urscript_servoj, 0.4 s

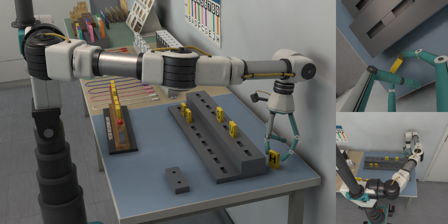R joints 90 34 -98 40 -88 93 163, 666 -356 50, -19 -9 -98, 90 38 -21, 67, tips 0 53 154, 29 17 200, -29 16 200. Torso joints 326. Base. Camera 70 -1542 813, 21 89 -42, 97 -25 -6
servoj([1.5732, 0.6010, -1.7176, 0.7001, -1.5375, 1.6227, 2.8378])
rq_move(157)
set_thumb([0.000, 0.053, 0.154])
set_index([0.029, 0.017, 0.200])
set_middle([-0.029, 0.016, 0.200])
set_torso([0.326])
set_base([0.000, 0.000, 0.0000])

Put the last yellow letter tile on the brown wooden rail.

servoj([1.6230, 0.6139, -1.7126, 0.7267, -1.5366, 1.6735, 2.8475])
set_index([0.029, 0.017, 0.199])
set_middle([-0.029, 0.017, 0.200])
